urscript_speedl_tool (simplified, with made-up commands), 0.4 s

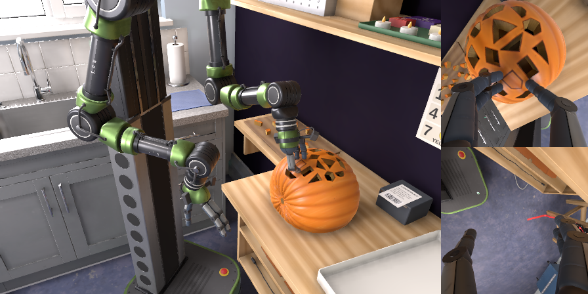R -51 711 725, 25 95 -19, 78 -31 -54, 126, tips 0 -75 146, 12 74 147, -12 74 147. L 241 578 862, 39 89 23, -31 36 -88, 37, tips 0 27 145, 12 -27 147, -12 -26 147. Base. Camera 778, 0 52 86, 100 1 0

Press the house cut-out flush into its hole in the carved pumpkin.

right: speedl(in_tool([-0.001, 0.000, 0.000, 0.00, 0.00, 0.00]), a=5)
right: rq_move(0)
right: set_thumb([0.000, 0.000, 0.000])
right: set_index([0.000, 0.000, 0.000])
right: set_middle([0.000, 0.000, 0.000])
left: speedl(in_tool([-0.004, -0.061, -0.020, 0.00, 0.00, 0.00]), a=5)
left: rq_move(179)
left: set_thumb([0.000, -0.001, -0.001])
left: set_index([0.000, 0.000, 0.000])
left: set_middle([0.000, 0.000, 0.000])
set_base([0.000, 0.000, 0.000])
